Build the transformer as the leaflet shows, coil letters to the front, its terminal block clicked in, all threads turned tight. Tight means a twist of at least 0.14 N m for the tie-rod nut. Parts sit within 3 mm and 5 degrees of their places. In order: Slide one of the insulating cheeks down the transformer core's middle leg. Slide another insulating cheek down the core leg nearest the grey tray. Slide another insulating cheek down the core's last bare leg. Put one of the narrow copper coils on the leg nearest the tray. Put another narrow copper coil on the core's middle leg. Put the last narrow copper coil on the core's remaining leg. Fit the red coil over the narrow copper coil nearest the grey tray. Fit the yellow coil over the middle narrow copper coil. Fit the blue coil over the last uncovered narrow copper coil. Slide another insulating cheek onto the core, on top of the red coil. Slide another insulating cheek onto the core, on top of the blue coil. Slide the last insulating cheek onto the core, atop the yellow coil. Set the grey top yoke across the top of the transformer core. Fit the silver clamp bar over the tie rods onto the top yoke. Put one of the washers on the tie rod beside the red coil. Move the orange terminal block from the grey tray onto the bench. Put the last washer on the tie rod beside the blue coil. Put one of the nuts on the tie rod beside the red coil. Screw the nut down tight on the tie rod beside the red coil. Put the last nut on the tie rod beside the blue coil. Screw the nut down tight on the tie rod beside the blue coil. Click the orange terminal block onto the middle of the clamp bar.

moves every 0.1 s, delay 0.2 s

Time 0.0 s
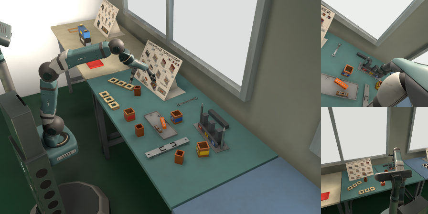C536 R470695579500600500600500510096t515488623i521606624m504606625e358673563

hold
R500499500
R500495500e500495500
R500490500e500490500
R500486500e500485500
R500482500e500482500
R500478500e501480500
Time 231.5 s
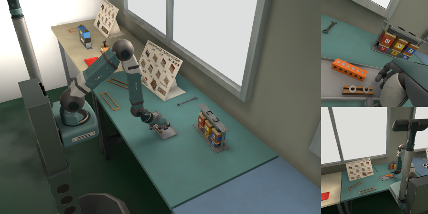C536 R493777577501596526600498500024t516518608i517571608m506544574e452640555

Ri501496500
Rt500505500
Rt499496500i500497499
Ri500499500
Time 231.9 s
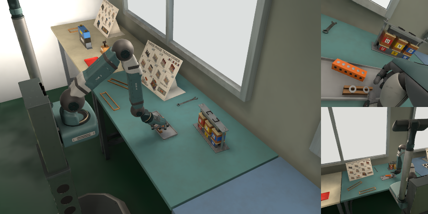C536 R493777577501596526600498500008t517530606i518563608m506544574e452640555

Rt501502500
Rt501504500
hold
Ri500498499
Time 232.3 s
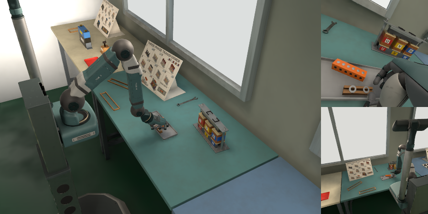C536 R493777577501596526600498500008t518529607i518562608m506544574e452640555

Rt500504498i500494498m500500498
Rt500500499i500499500m500499500
Rt500501501i500502501m500500501
R500501501500499500500t500500501m500500501
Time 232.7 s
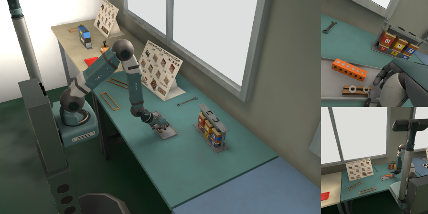C536 R493777577501596526600498500004t518532605i518559607m506544573e452640555

R500504504
R500507507500498500500
R500508507
R500508506
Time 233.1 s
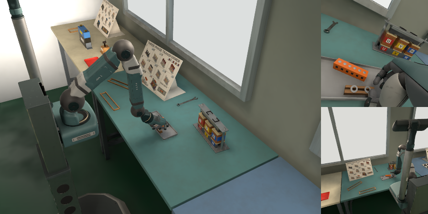C536 R493779578501597526600498502005t518532606i518562608m506543574e453642556

R500508503500499500500
R500507501t500505500i500495500
hold
Rt500499500i500495500
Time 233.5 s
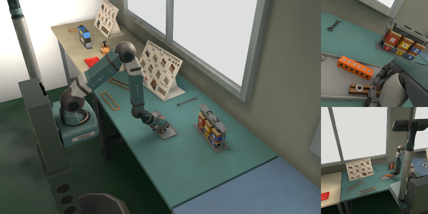C536 R493782580501597526600498503005t518532606i518562608m506543574e455644558

R500502500500500500500t500499499i500499499
Rt500502498i500497498m500500498
Ri500499499m500500497
Rm500500497
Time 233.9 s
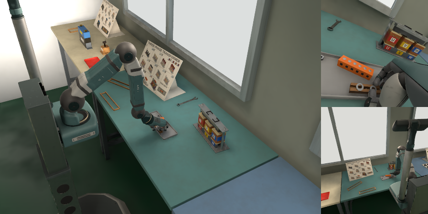C536 R493782580501597526600498503003t518532606i518558607m506543574e455645558

Rm500500497
hold
Rm500500497
hold
R504495501
R512481503m500501498
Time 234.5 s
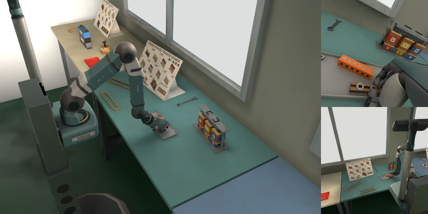C536 R493782580501597526600498504003t518533606i518559607m506543569e455645558

R525469506500501500500
R540464509
R550464511500502500500
R554464512i500497499
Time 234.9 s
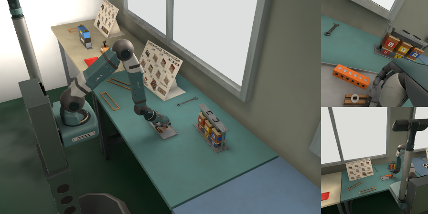C536 R501773582501597526600498503002t518534606i518559608m506544566e450638555

R554465512500501500500t500502500
R555465512500501500500
R554466512
R551468511500501499500t500503499
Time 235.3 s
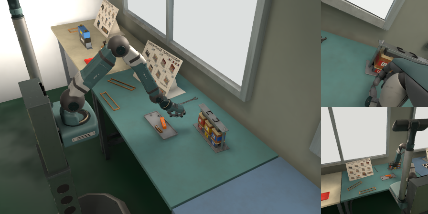C536 R524758587501597526600499501002t518534606i518558608m506544566e448635554

R547473510
R541481508
R534490507500501500500
R526498506
